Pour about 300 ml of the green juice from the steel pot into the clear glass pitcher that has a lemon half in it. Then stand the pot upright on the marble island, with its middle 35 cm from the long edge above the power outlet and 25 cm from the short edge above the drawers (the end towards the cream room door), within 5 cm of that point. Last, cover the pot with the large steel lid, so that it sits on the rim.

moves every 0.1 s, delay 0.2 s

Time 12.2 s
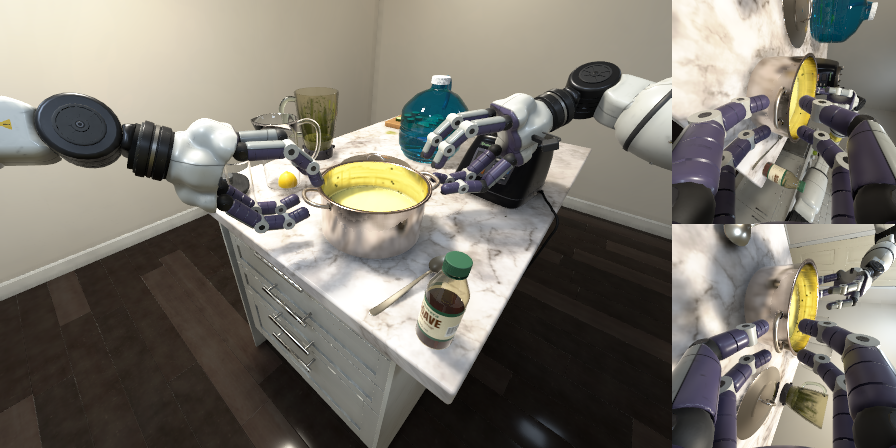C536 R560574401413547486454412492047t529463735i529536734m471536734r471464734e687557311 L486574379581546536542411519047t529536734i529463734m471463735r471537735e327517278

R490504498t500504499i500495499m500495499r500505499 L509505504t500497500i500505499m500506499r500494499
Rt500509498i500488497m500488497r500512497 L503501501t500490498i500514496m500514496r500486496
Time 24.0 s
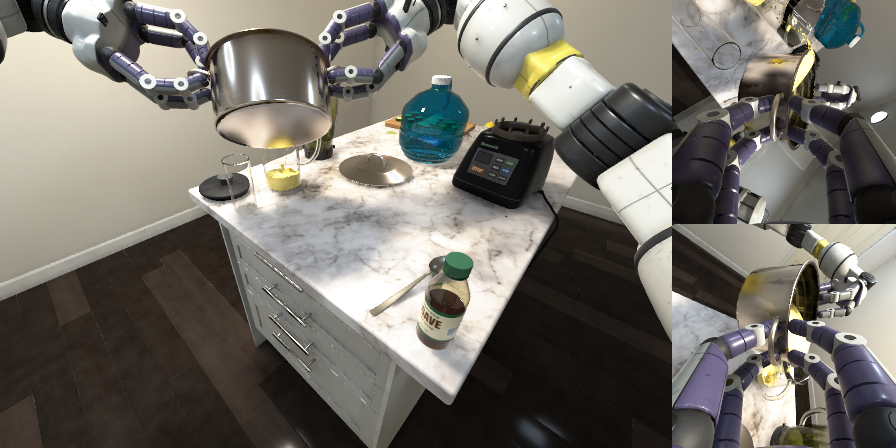C536 R499525423417542464445433550017t528477735i529519734m471518733r471477735e606538351 L435525411592538496531431565015t530519733i529478732m471476733r471519731e349525301

R502496500498498500500 L500497500498501501500
L500497499t499489496i501528486m501531485r501485495
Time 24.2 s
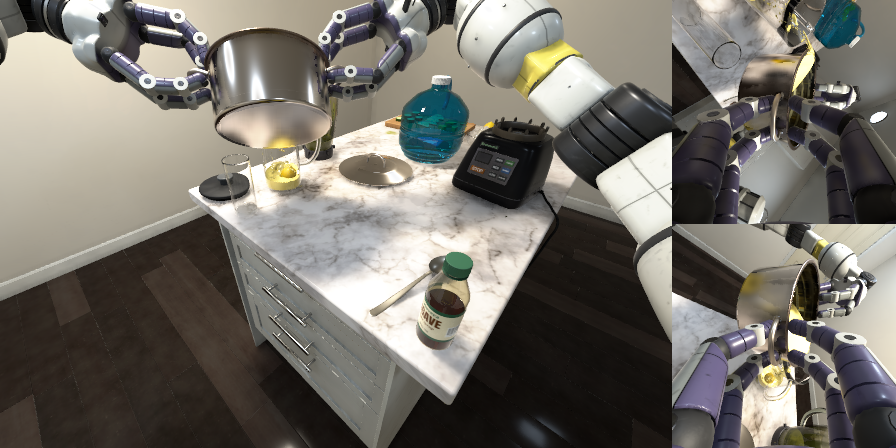C536 R499525423417541464445434551017t528477735i529519734m471518733r471477735e605538351 L434525411592538496531432566015t530519733i529478732m471476733r471519731e349525301

R501496499498499500500 L499497499498501502500
R501497498498499500500
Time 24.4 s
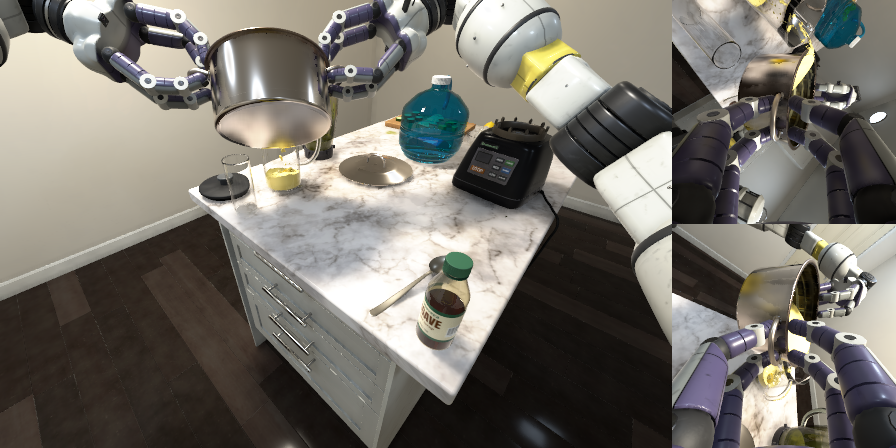C536 R499525423417541463445434551017t528477735i529519734m471518733r471477735e603537351 L435525412593538495531432566015t530519733i529478732m471476733r471519731e350525302

hold
L499497498499501501500
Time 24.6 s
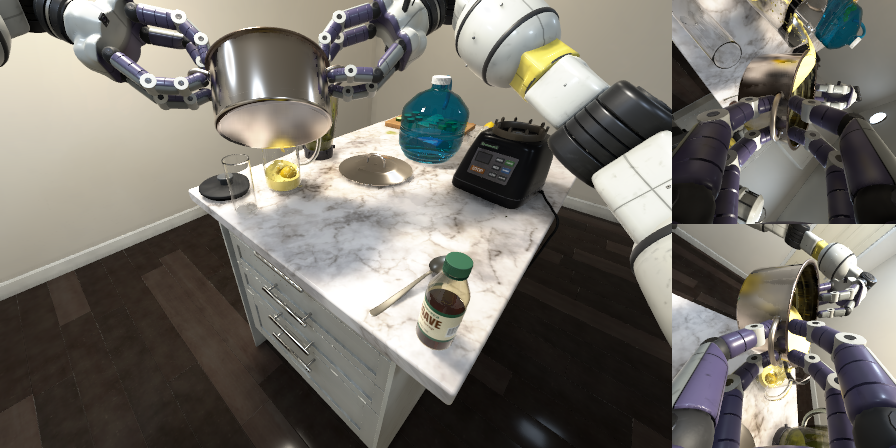C536 R499525423417541463445435552017t528477735i529519734m471518733r471477735e603537352 L434525412592538495531433567015t529519733i529478732m471476733r471519731e350525302

hold
R501496498498499500500
